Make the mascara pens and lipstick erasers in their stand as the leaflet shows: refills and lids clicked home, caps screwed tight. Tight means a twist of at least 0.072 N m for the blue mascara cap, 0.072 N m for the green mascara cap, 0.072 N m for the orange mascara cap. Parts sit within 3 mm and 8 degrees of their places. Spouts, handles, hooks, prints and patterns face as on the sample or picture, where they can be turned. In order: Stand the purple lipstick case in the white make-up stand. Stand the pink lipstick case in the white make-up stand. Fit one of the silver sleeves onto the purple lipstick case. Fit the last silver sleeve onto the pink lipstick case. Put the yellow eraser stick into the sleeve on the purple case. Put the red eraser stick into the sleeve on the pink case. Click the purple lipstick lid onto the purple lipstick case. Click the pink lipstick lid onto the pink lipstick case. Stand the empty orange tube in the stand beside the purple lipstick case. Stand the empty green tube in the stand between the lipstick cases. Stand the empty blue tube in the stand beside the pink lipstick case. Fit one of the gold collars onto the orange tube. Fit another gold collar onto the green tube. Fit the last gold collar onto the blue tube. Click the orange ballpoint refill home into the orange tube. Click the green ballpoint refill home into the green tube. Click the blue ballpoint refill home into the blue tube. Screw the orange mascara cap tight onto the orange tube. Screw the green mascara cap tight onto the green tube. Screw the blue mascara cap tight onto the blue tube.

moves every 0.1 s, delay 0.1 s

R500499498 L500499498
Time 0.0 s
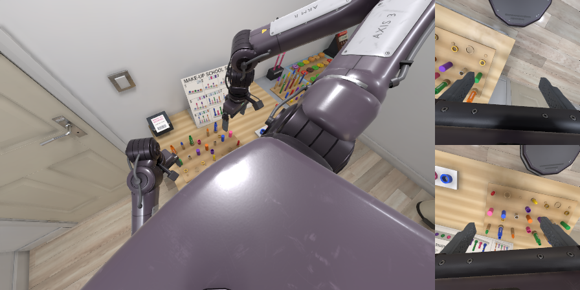C560 R517625351500600500436500423110e576514328 L450643295500600500436499423110e456622211 E450560

B500498499
B500494496
B500489491
B500483486
B500478481
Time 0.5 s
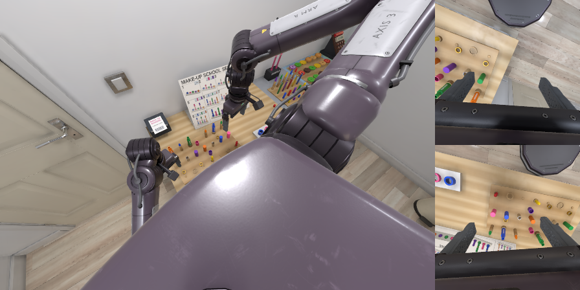C560 R518624351500600500436500423110e577514329 L450643296500600500436500423110e457622212 E450560

B500472477
B500467474
B500463471
B499459467
B499455463
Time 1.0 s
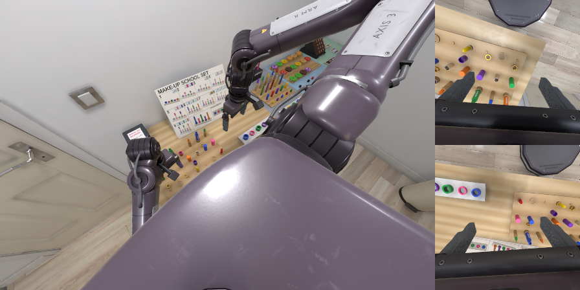C560 R518625351500600500436500423110e574514328 L450643296500600499436499424110e456622209 E450560

B499452461
B499450459
B499447457
B499445455
B499443454
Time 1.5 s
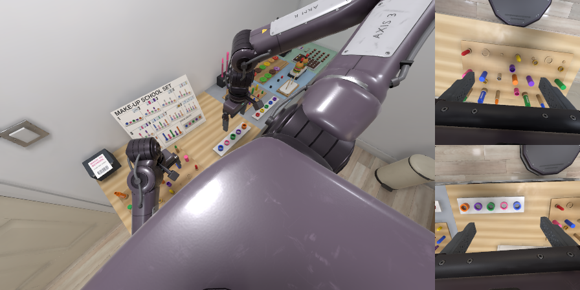C560 R518624351500600500436500423110e573514327 L450643295500600499436499424110e455622208 E450560

B498443454
B498443454
B499444454
B499444455
B499446456
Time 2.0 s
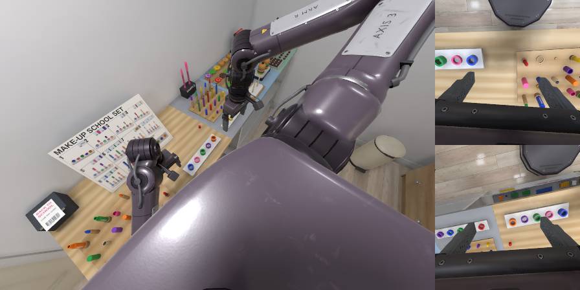C560 R517624351500600500436500423110e572514327 L450642295500600499436499424110e455622208 E450560

L500500499 B499448458
B499451460
L500499498 B499454463
B499457465
B499461468
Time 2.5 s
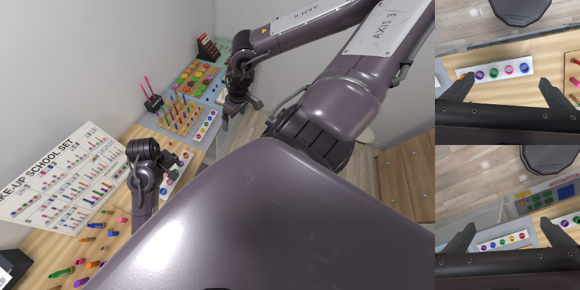C560 R517625351500600500436500423110e573514327 L450643295500600499436499424110e455622208 E450560

B500466472
R500499498 B500471476
B500475480
B500480484
B500486489
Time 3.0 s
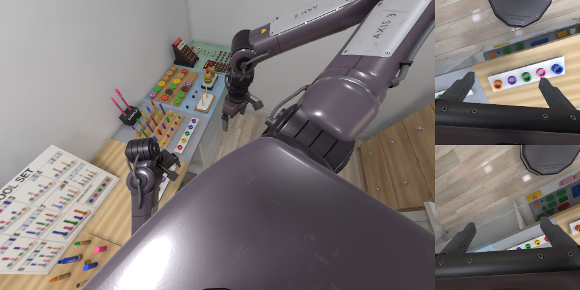C560 R517625351500600500436500423110e574514327 L449643295500600499436499423110e455622209 E450560

B500492493
hold
hold
hold
hold
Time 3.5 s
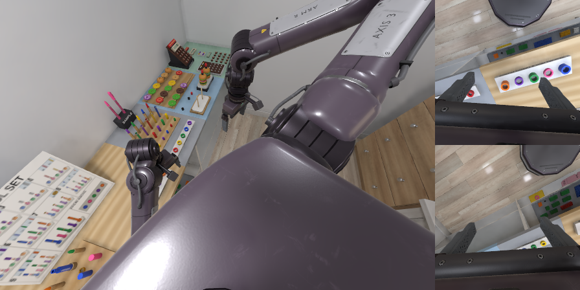C560 R517624351500600500436500423110e576514328 L449643295500600499436499423110e456622211 E450560

hold
hold
hold
hold
hold
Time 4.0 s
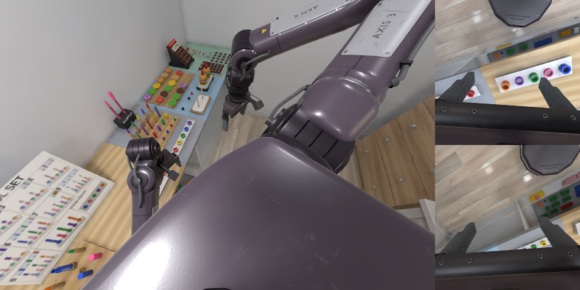C560 R517625351500600500436500423110e576514328 L450643295500600499436499424110e456622211 E450560

R500499498
L499499500501500501500
L495500502502501503500
L490500503503502506500
L484500505504503510500
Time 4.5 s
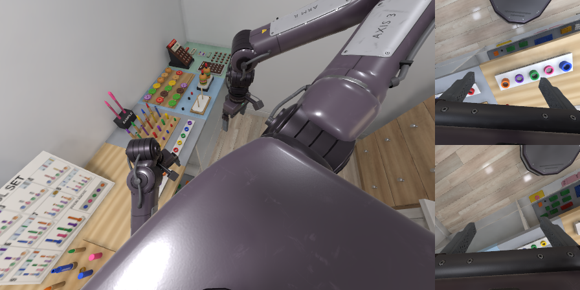C560 R517625351500600500436500423110e576514328 L449643296498600501435499424110e455622211 E450560

L479500508506504512500
L475499509507505514500
L473498511508506516500
L470498512509508518500
L467498512509510518500e463489492
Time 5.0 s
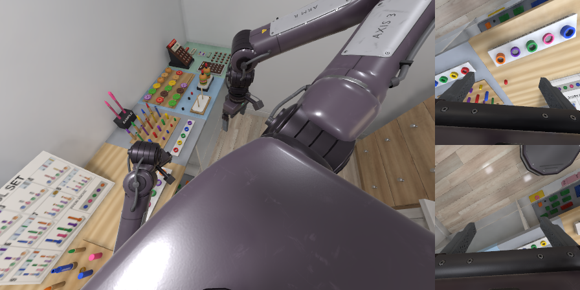C560 R517625351500600500436500423110e576514328 L435643302471595515429489430110e441620209 E450560

L465498510508511518500e462486490
L464499508508512518500e457481488
L462501504507513516500
L461503498505514514500
L459506491502514513500e457467480
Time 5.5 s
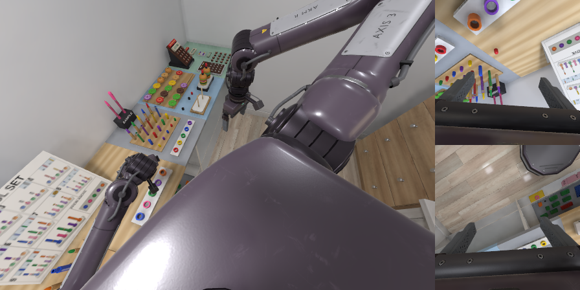C560 R518625351500600500436500423110e576514328 L415643307448577536421473444110e418611202 E450560

L456510483499513510500e459463478
L452513473497512507500e464459474
L450514462494509504500e469457470
L449514451492506501500e475456468
L449514440490503498500e482457466
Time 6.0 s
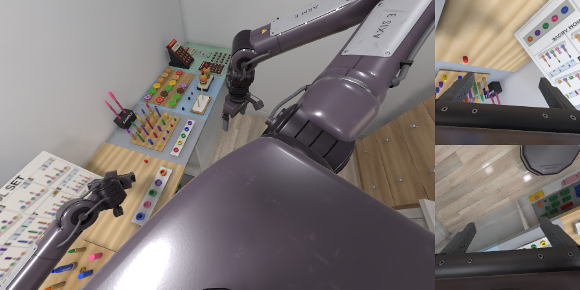C560 R518625351500600500436500423110e576514328 L392649296445571544417459463110e397589188 E450560

L450512430489499495500e488457464
L454509422489494492500e494459463
L461506417489491490500e501464463
L469503415490488488500e506467465
L479501415491485487500e509470465
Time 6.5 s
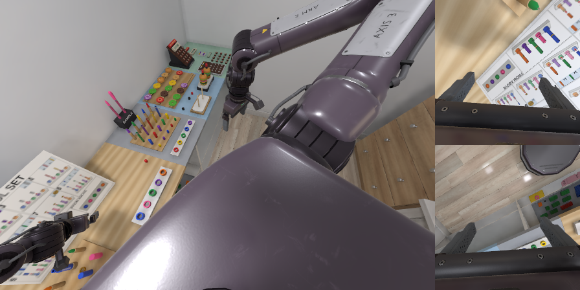C560 R518624351500600500436500423110e577514328 L365654252454585524414463465110e392566166 E450560

L490499418492483486500e513478466
L499498424494482486500e516484469
L507498431496482486500e517485471
L514498440498483486500e518489475
L518499450499484486500e517494478
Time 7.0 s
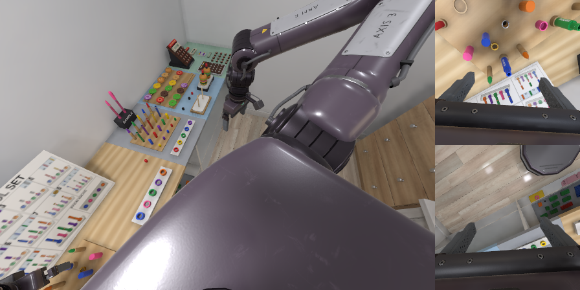C560 R518624352500600500436500423110e577514329 L363654211475597503422482441110e401553147 E450560

L520499459499485487500e516497482
L520499467499486489500
L519499475500488491500
L517499482501491493500
L513499487500494494500
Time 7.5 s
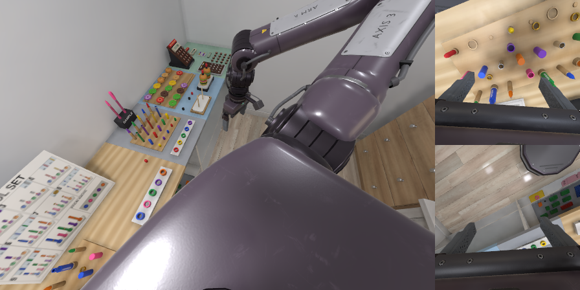C560 R518624352500600500436500423110e576514329 L373654192495600500438497422110e410551137 E450560

L508499492500496496500
L504499497
hold
hold
hold
hold
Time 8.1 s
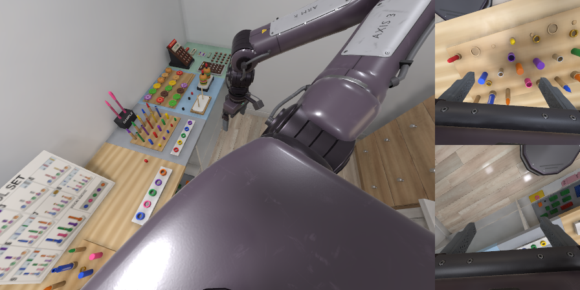C560 R518625352500600500436500423110e576514329 L376654189500600500441500419110e413551135 E450560

hold
L502499499
hold
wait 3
R500501499500499501500
R499502498499497502500
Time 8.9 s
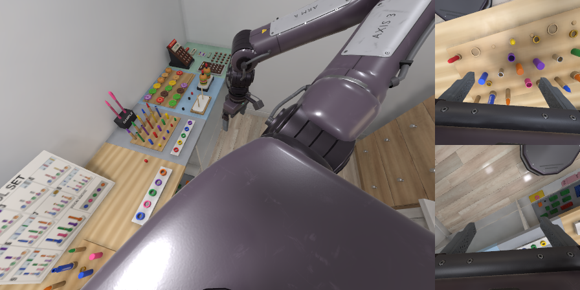C560 R518625352500600500436500423110e576514329 L377654189500600500441500419110e413551134 E450560

R498504497499495502500
R496505496499493503500
R495507495498491504500
R493508495498490505500
R492509494498488506500
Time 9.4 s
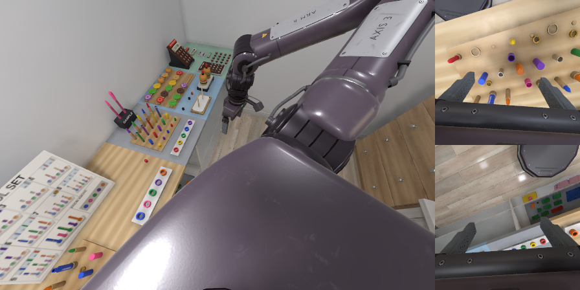C560 R515628350495600497446494416110e577516330 L376654189500600500441500419110e413551134 E450560

R491510493498487507500
R489511493498485508500e504513504
R487512492499483509500e504515505
R486512491500482510500e503514505
R486513490500481511500e504512504
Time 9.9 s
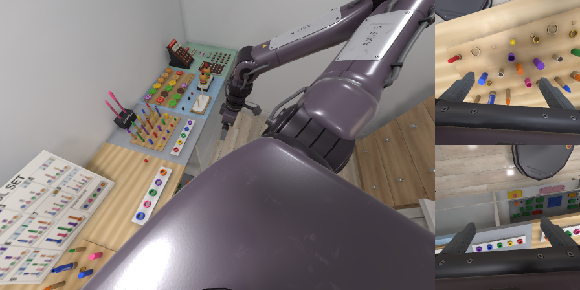C560 R508634346482598490474486405110e578521332 L376654189500600500441500419110e413551134 E450560

R485513488501480512500e503515504
R483513488502479513500e504516504
R482513488503478514500e502516505
R482513487504478515500e501517505
R482512486506477516500e502517504
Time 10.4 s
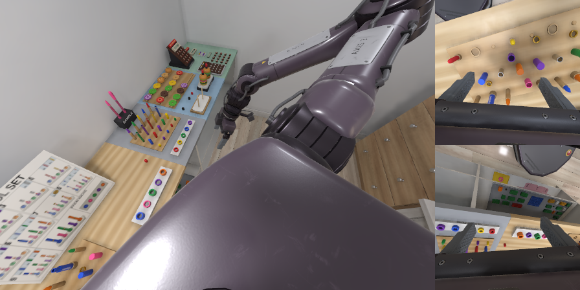C560 R499641340464592482517488402110e580529334 L376654189500600500441500419110e413551134 E450560

R481512486508477517500e502518504
R481511486510478518500e502519503
R481510486511478518500
R481510485513478518500
R481510484515478518500
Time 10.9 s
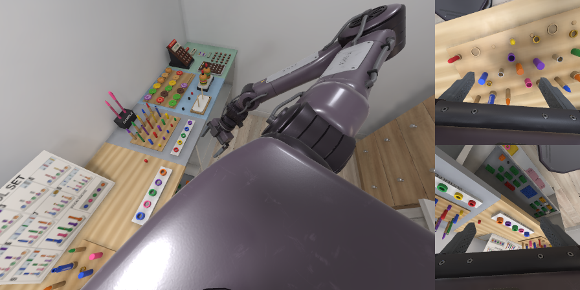C560 R489647333447581478553512416110e580539336 L376654189500600500441500419110e413551134 E450560

R482509484516479519500
R483508484518480519500
R484507484519481518500
R485506484520482518500
R486505484522483518500
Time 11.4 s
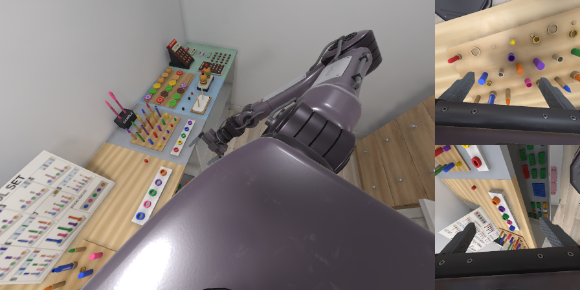C560 R478653324428565476568559456110e579550338 L376654189500600500441500419110e413551134 E450560

R486505484523484517500
R488505483524485516500e494520502
R489504484525486516500
R489503484527487516500
R492503482525488514500
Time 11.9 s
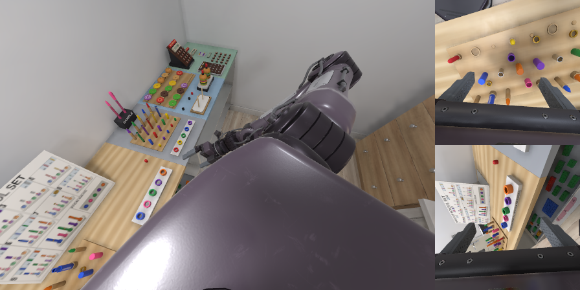C560 R470656315416550480550586508110e577561338 L376654189500600500441500419110e413551135 E450560

R493502483525489513500e493517501
R494502485526491512500e490517502
R495501486526492511500
R496501485525492510500
R498501485524493509500e492515499
